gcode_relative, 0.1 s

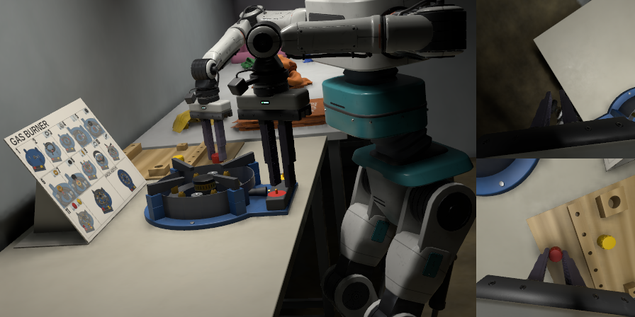R 370 -367 27, 0 0 -100, 51 -86 0, 33. L 451 408 178, 0 0 -100, 61 -79 0, 21. Base. Camera 867 1586 587, -26 -92 -28, -94 31 -14

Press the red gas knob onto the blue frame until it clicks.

T1 G91 G1 X-4.9 Y14.3 Z7.1 A0.0 B0.0 C0.0 S0.0
